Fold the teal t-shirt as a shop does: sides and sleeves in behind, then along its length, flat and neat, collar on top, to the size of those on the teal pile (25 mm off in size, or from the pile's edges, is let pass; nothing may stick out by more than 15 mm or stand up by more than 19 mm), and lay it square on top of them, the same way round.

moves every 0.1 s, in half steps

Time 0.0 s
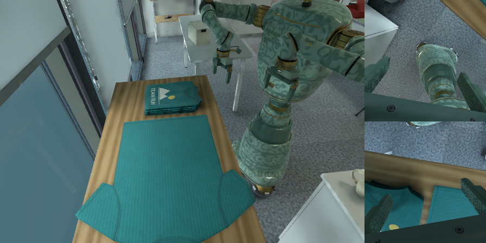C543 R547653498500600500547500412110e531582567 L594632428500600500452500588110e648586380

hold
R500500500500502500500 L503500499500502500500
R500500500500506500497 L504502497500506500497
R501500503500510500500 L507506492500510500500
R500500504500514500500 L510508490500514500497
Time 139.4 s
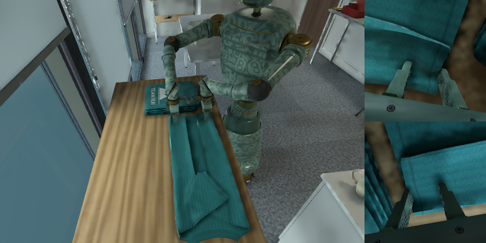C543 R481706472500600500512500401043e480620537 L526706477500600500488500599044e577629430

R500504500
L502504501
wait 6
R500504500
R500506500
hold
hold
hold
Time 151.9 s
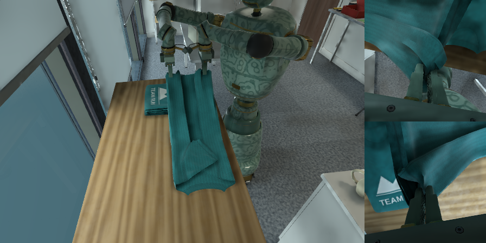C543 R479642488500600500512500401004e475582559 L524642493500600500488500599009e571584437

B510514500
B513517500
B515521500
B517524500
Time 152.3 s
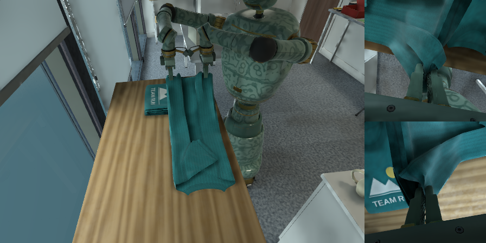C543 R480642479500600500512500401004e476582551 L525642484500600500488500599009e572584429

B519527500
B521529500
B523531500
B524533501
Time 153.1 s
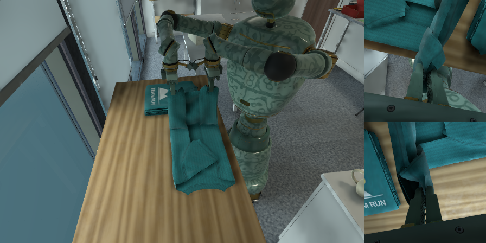C543 R484642448500600500512500401004e480582517 L529642453500600500488500599009e576584395

B526536500
B526535500
B525534500
B523533500
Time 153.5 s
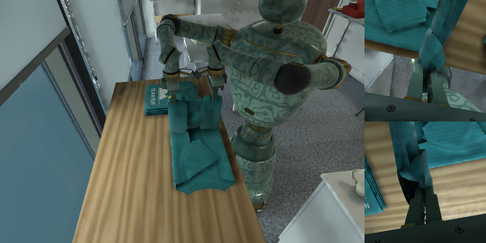C543 R486642427500600500512500401004e483582499 L531642433500600500488500599009e578584377

B521531500
B520528501
B519525501
B516522500
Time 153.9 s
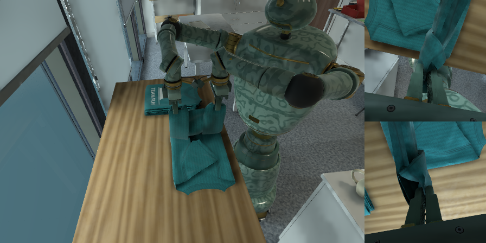C543 R488642412500600500512500401004e484582484 L533642418500600500488500599009e580584362

B513519500
B511515500
B509511500
B506508500
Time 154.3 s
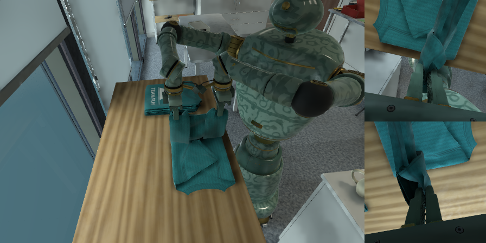C543 R489642404500600500512500401004e485582476 L534642409500600500488500599009e581584354

hold
hold
hold
hold
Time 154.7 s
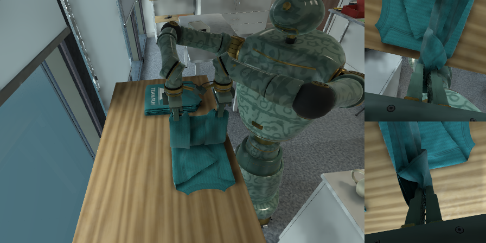C543 R490642403500600500512500401004e486582474 L535642408500600500488500599009e581584353

hold
hold
hold
hold
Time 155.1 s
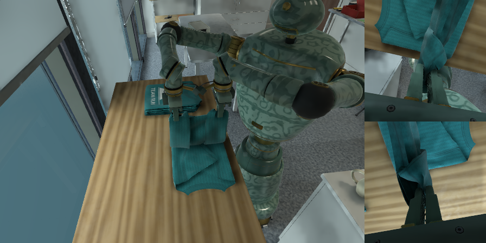C543 R489642403500600500512500401004e486582475 L534642408500600500488500599009e581584353

hold
hold
hold
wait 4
B499499500
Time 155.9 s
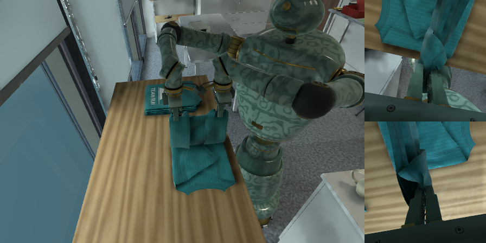C543 R489642403500600500512500401004e486582475 L534642408500600500488500599009e581584353

B497495500
B493490500
B489485500
B486481500
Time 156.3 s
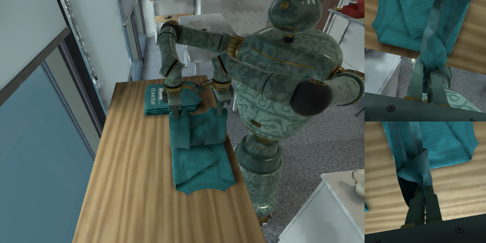C543 R489642407500600500512500401004e485582479 L534642413500600500488500599009e581584357

B483476500
B480472500
B477468500
B474465500
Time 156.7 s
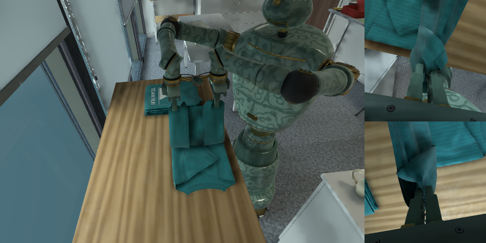C543 R487642421500600500512500401004e483582493 L532642427500600500488500599009e579584371

B473462500
B472461500
B471459500
B470459500
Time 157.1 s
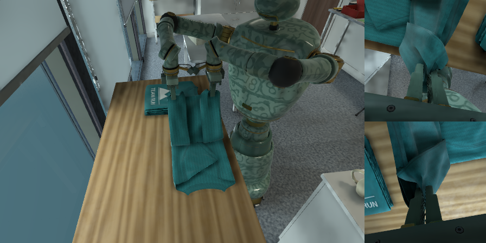C543 R484642441500600500512500401004e481582513 L529642447500600500488500599009e576584391

B471459500
B471460500
B472461500
B474464500
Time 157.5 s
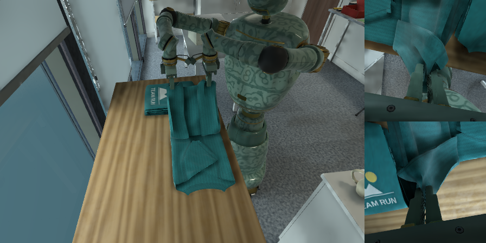C543 R482642462500600500512500401004e478582534 L527642468500600500488500599009e574584412

B476467500
B478470500
B481474500
B485478500
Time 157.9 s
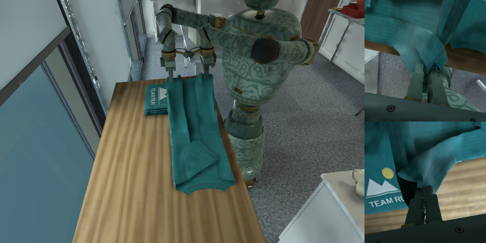C543 R480642478500600500512500401004e476582550 L525642484500600500488500599009e572584428

B488483500
B491487500
B495493500
hold
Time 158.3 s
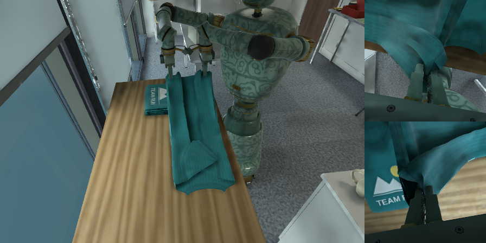C543 R479642485500600500512500401004e475582557 L524642491500600500488500599009e571584435

hold
hold
hold
hold
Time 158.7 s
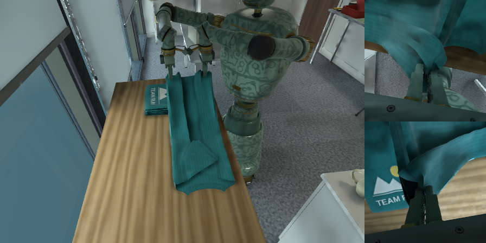C543 R479642485500600500512500401004e475582557 L524642490500600500488500599009e571584435

hold
hold
hold
hold
hold
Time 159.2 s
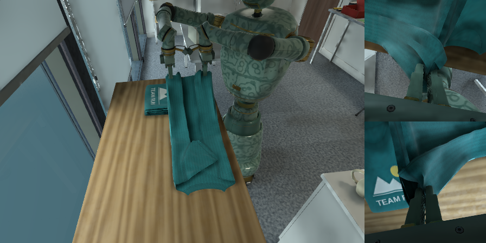C543 R479642485500600500512500401004e475582557 L524642491500600500488500599009e571584435

hold
R501506503 L501506503
R502516505 L503516504
R502524505 L502524505
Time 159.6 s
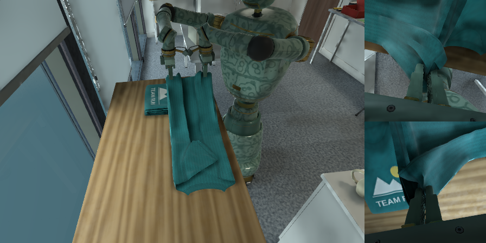C543 R479644485500600500512500401004e475583557 L524645491500600500488500599009e571585435

R502528505 L502528505
R502530505 L503530504
R503532504 L503532502
R503532499 L503532499
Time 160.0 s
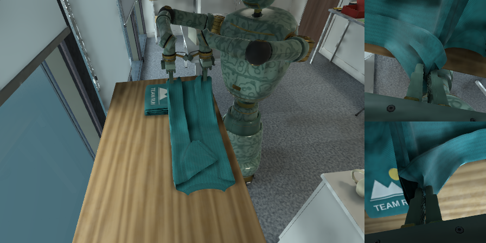C543 R479651486500600500512500401004e474587557 L524651491500600500488500599009e569589435

R502530497 L502530497
R502526497 L500524496
R502518497 L502518497
R501510498 L501510498
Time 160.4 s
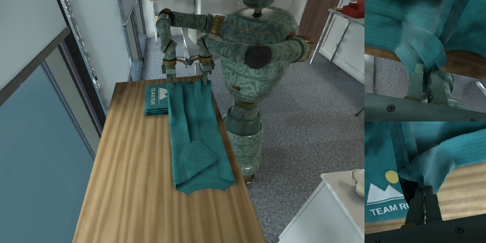C543 R479656485500600500512500401004e473590556 L524656491500600500488500599009e569593434

hold
hold
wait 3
L503498502
hold
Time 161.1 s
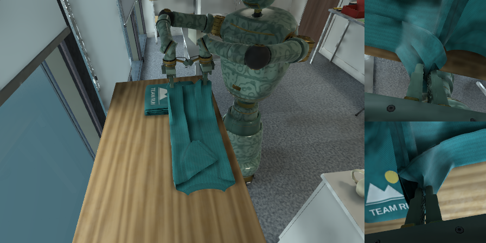C543 R479656485500600500512500401004e473590556 L525656491500600500488500599009e569593434

hold
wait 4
R503494495 L500494496
R503488490 L500488491
R504482481 L503482483
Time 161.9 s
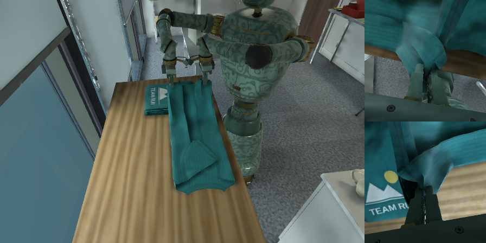C543 R480655484500600500512500401004e474589555 L525655489500600500488500599009e570592433

R505476475 L505476475
R506472469 L506472469
R506470464 L506468464
R505470462 L506470460
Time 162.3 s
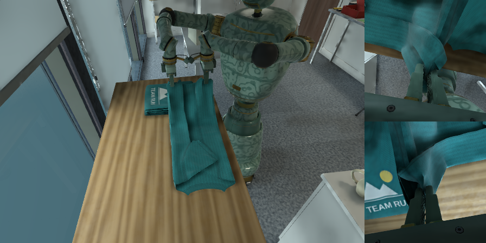C543 R481649477500600500512500401004e476587549 L526649482500600500488500599009e574589429

R505470459 L506472460
R505474457 L507474458e524496477
R506476456 L506476456
R507480454 L507480454
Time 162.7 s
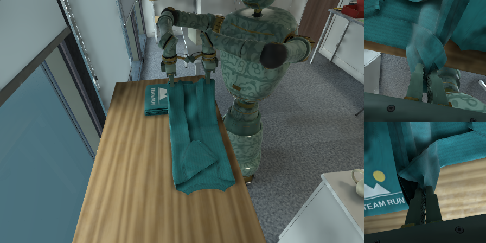C543 R481644468500600500512500401004e479584541 L527644473500600500488500599009e579587424

R507482454 L507482454
R507486454 L506486453
R507488454 L506488453
R507490451 L507490454
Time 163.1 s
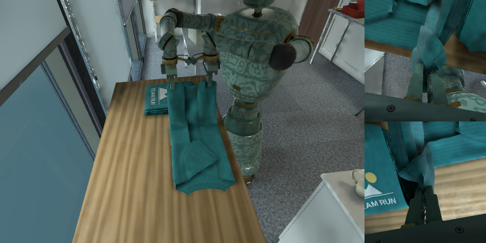C543 R483641458500600500512500401004e484583531 L528641463500600500488500599009e585587419

R507490451 L508490452
R508492452 L507492451
R507494454 L506494453
R505496457 L505496457
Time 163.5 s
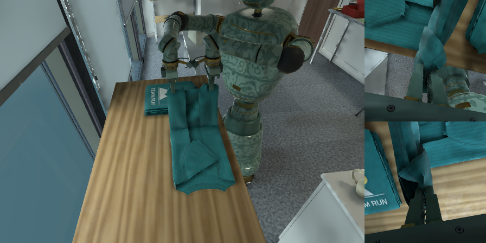C543 R484640447500600500512500401004e491584520 L529640453500600500488500599009e591587415

R505496462 L507496463
R504498472 L506498473
R504498481 L503498483
L502498492
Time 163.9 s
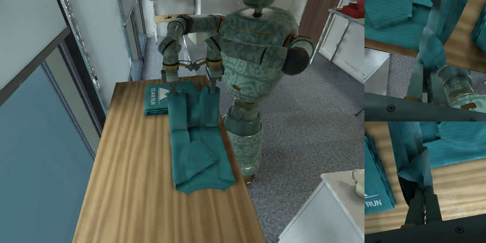C543 R485640442500600500512500401004e497586513 L530639447500600500488500599009e594588413

hold
hold
hold
R500498500
hold
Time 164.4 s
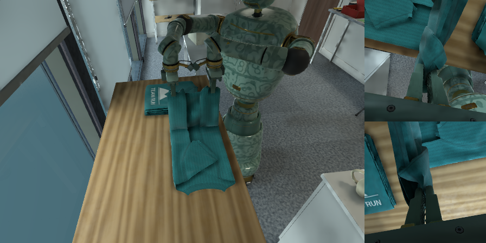C543 R485640442500600500512500401004e498586513 L530639447500600500488500599009e594588413

hold
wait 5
R500498504 L501498503
R501498507 L499498506 B501502500
R500498509 L499498511 B502503500
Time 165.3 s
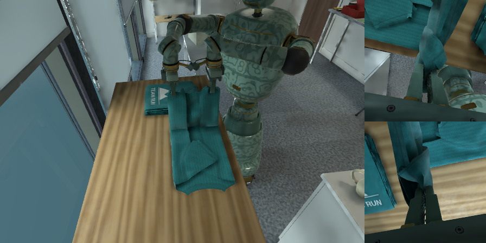C543 R485639442500600500512500401004e497586513 L530639448500600500488500599009e594588413

R500500512 L500500512 B504504500
R499500513 L499500513 B504505500
R497498517 L497498517 B505507500
R498498520 L498498520 B506508500
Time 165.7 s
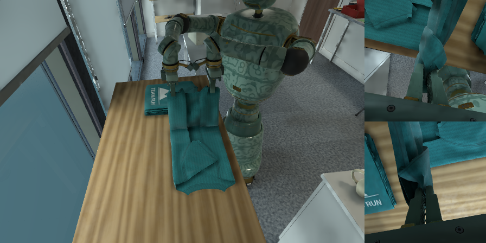C543 R485639442500600500512500401004e495585514 L530639448500600500488500599009e593587412

R499498522 L500498521 B507509500
R498500524 L499500522 B507509500
R499500527 L497500526 B507510500
R500498530 L497498530 B508511500
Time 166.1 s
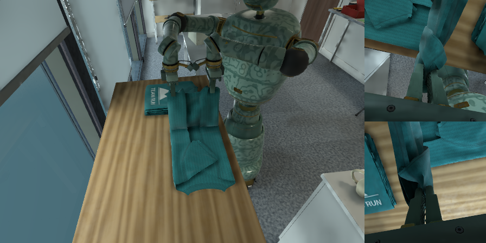C543 R484640442500600500512500401004e491584514 L530640448500600500488500599009e591586408

R498498529 L497498530 B509511500
R497498530 L498498529 B509512500
R496500532 L496500532e483504511 B509513500
R498498533 L497498535 B510513500
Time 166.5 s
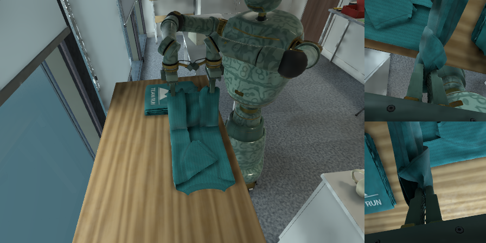C543 R484640442500600500512500401004e487583514 L529639448500600500488500599009e588585405

R499498534 L498498536 B510513500
R496498537 L497498535 B511514500
R496498537 L497500535 B511514500
R497498535 L498500533 B510514500
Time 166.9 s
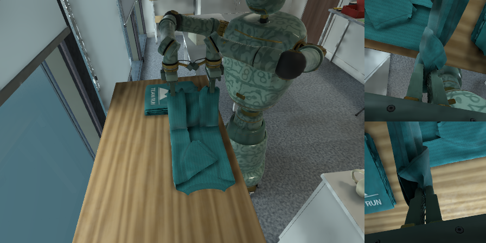C543 R484639442500600500512500401004e484582514 L529639447500600500488500599009e585585401

R497500535 L497500535 B510513500
R497498535 L498498536 B510513500
R497498535 L497498535 B510513500
R498500533 L496498532 B510513500
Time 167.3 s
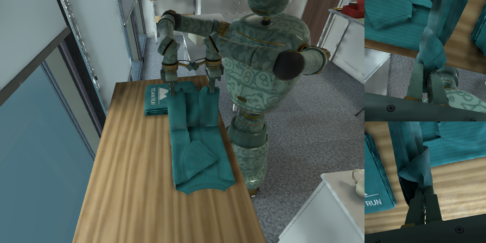C543 R484640442500600500512500401004e482581514 L529639448500600500488500599009e582583398

R499498531 L497498530 B510513500
R497498530 L497498530 B509512500
R497498530 L498500529 B509512500
R498498529 L498498529 B508511500
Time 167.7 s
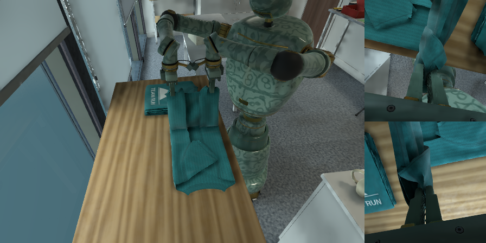C543 R484639442500600500512500401004e481581514 L529640448500600500488500599009e579582395

R498500524 L497498526 B507510500
R499500522 L498498524 B507509500
R499498522 L499500522 B507508500
R498498520 L499500518 B506507500
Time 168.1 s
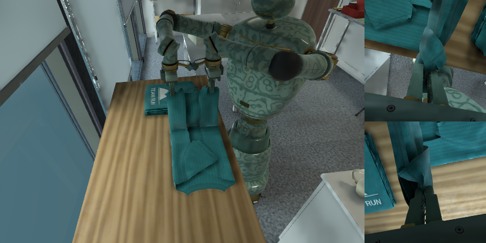C543 R484640442500600500512500401004e480581514 L529640447500600500488500599009e577581393

R498498515 L498500515 B504506500
R499498513 L499498513 B504506500
R500498512 L500498512 B503504500
R501500507 L501498507 B502503500
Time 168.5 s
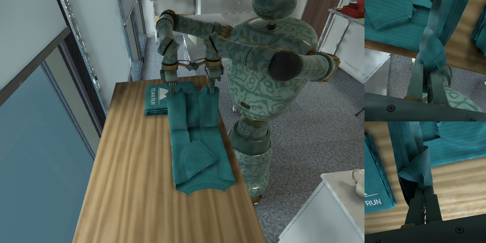C543 R484639442500600500512500401004e480581514 L529639447500600500488500599009e576581392

R499500506 L499500506 B501502500
hold
hold
hold
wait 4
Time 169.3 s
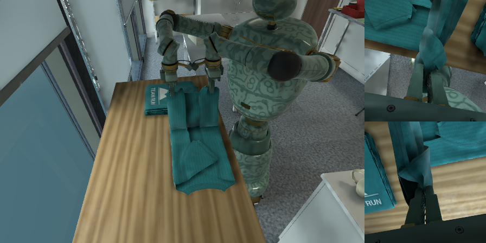C543 R484639442500600500512500401004e480581514 L529640447500600500488500599009e576581392

R503498495 L503498495
R504498489 L504498489
R506498476 L506498476
R507500467 L507500467
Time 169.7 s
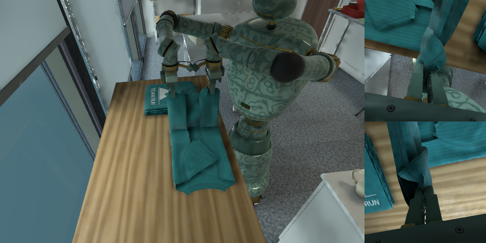C543 R485639438500600500512500401004e481581511 L530639444500600500488500599009e578581390

R509500459 L509500459
R511500456 L509502455
R510502453 L510502453
R510506453 L510504453
